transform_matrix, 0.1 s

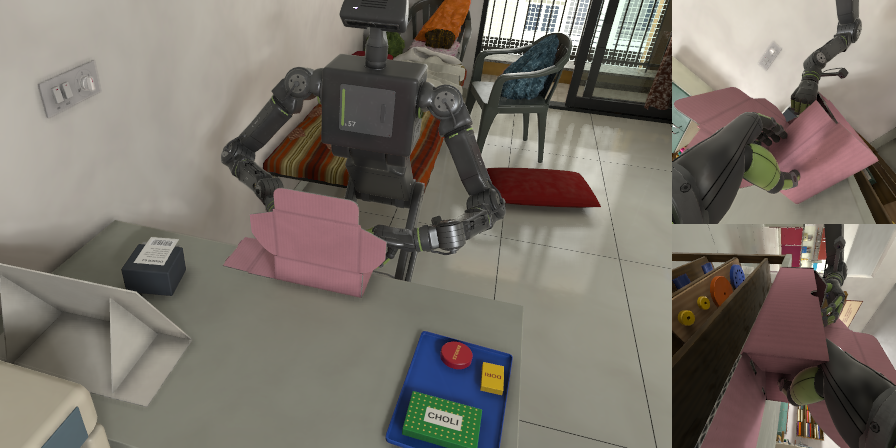R 495 -84 812, 82 7 -57, 4 98 18, 0, tips 12 44 121, 16 55 125, 6 45 63, -10 43 56, -22 42 51. L 486 120 863, 22 -56 -80, -2 82 -58, 55, tips 16 -17 124, 21 -86 126, 4 -88 125, -13 -89 122, -27 -90 108. Base. Camera 1591 382 1703, -80 -25 -55, -31 95 3
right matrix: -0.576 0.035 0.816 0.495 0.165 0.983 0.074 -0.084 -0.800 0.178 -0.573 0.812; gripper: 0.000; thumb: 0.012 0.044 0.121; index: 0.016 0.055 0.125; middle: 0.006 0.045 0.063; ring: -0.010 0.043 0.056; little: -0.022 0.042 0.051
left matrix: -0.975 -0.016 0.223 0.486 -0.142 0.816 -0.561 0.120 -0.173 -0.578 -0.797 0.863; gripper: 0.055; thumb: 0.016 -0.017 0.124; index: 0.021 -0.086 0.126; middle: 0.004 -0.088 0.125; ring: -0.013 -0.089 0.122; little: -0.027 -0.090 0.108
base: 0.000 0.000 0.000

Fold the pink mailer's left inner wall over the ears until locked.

right matrix: -0.594 0.035 0.804 0.493 0.149 0.987 0.067 -0.084 -0.791 0.160 -0.591 0.795; thumb: 0.019 0.070 0.107; index: 0.023 0.023 0.106; middle: 0.007 0.045 0.063; ring: -0.011 0.042 0.056; little: -0.021 0.041 0.051
left matrix: -0.951 -0.022 0.308 0.487 -0.170 0.870 -0.462 0.110 -0.258 -0.492 -0.832 0.846; gripper: 0.049; thumb: 0.015 -0.008 0.124; index: 0.021 -0.086 0.125; middle: 0.004 -0.086 0.125; ring: -0.013 -0.086 0.122; little: -0.028 -0.088 0.109
